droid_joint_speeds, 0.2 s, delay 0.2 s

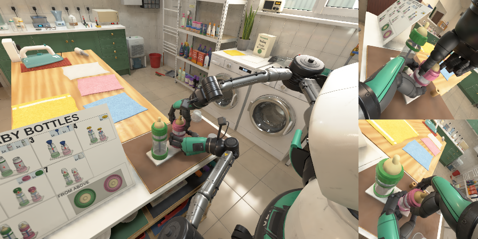R joints 129 61 -117 123 67 -67 73, 503 -196 989, 0 2 -100, 100 -10 0, 50, tips 15 14 124, 24 79 125, 6 79 125, -10 42 56, -22 42 51. L joints 53 -16 -81 80 -33 -104 161, 497 -195 940, 86 -39 -34, -42 -91 1, 51, tips 16 -16 124, 24 -82 125, 6 -82 125, -10 -43 56, -22 -42 51. Torso joints 229. Base. Camera 198 234 1420, 46 -64 -61, -78 -62 6

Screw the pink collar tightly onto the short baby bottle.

[-0.13, -0.73, 0.04, -0.59, 0.57, -0.97, 1.70, 0.63, 0.000, 0.000, 0.000, 0.000, 0.000, 0.000, 0.000, 0.000, 0.000, 0.000, 0.000, 0.000, 0.000, 0.000, 0.000, 0.00, 0.00, 0.00, 0.00, 0.00, 0.00, 0.00, 0.62, 0.000, 0.000, 0.000, 0.000, 0.000, 0.000, 0.000, 0.000, 0.000, 0.000, 0.000, 0.000, 0.000, 0.000, 0.000, 0.001, 0.000, 0.000, 0.00]
